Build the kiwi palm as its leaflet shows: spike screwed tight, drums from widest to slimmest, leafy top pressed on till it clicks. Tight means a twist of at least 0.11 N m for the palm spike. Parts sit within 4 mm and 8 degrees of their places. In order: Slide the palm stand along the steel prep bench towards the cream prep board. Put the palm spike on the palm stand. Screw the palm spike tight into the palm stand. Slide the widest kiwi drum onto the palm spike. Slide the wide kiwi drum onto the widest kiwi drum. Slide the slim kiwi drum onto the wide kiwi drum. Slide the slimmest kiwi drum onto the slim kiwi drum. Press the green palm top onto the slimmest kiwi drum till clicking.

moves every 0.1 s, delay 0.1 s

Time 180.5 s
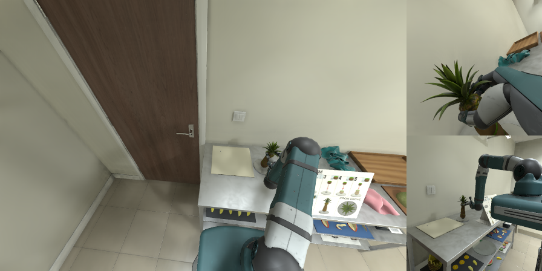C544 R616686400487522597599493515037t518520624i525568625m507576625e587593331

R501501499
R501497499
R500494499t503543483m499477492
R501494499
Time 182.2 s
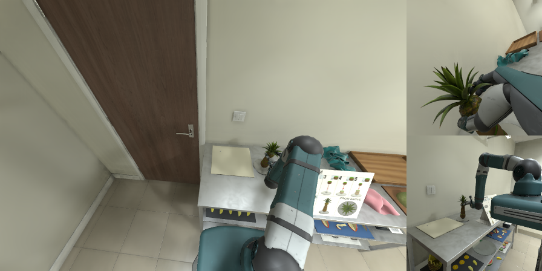C544 R616685399487524596599495515063t514507624i524581626m506589626e587590329

Rt501490500i500512500m501506500
Rt500500501m500499500
R499500499t500502501
R496502492
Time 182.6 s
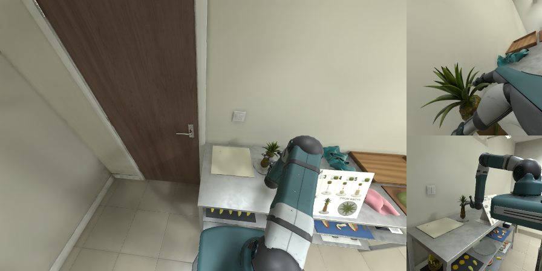C544 R616685399487524596599495515094t515492624i524600626m506601625e587590329

R492503484
R486505477
R481507474
R478508474500499500500
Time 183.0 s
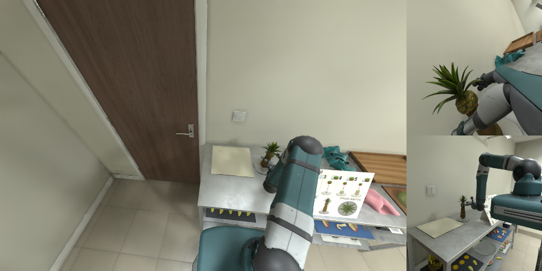C544 R613686393487524596599495515092t515493624i524600626m506601625e587590329

R476508475500498500500
R475508476500498500500
R476508477500498500500
R480506480
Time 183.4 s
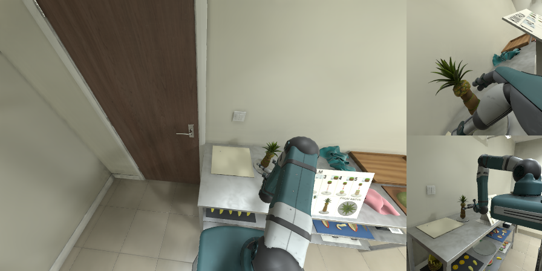C544 R604690382485524596599495517092t515493624i524600626m506601625e586593331

R484505485501499500500
R490503492501499500500
hold
hold
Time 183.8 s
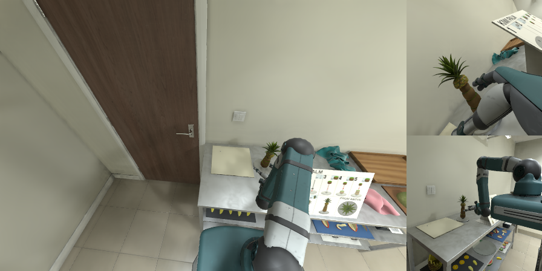C544 R597692375483524596598495518092t515493624i524600626m506601625e585596332

hold
R500500500
hold
hold
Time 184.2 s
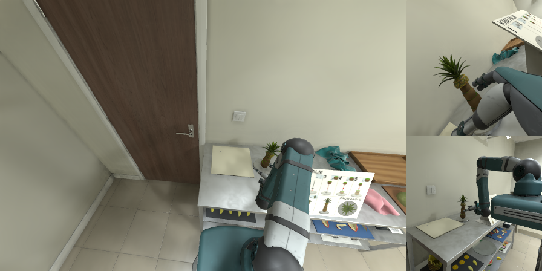C544 R597692376483524596598495519092t515493624i524600626m506601625e585596333

hold
hold
hold
